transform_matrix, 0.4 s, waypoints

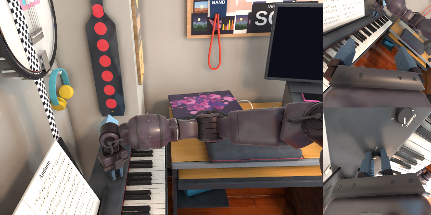R 759 -448 68, 0 -1 -100, -81 -59 0, 19. L 515 90 281, 41 -88 -23, -85 -46 26, 94. Camera 555 357 798, 2 -87 -49, -100 -1 -4
right matrix: 0.589 -0.808 0.003 0.759 -0.808 -0.589 -0.007 -0.448 0.007 0.002 -1.000 0.068; gripper: 0.019
left matrix: 0.340 -0.846 0.411 0.515 -0.086 -0.463 -0.882 0.090 0.937 0.264 -0.230 0.281; gripper: 0.094

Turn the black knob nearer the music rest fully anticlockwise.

right matrix: 0.989 -0.150 0.008 0.759 -0.150 -0.989 -0.004 -0.449 0.008 0.003 -1.000 0.068; gripper: 0.015
left matrix: 0.340 -0.846 0.411 0.515 -0.086 -0.464 -0.882 0.090 0.936 0.265 -0.230 0.281
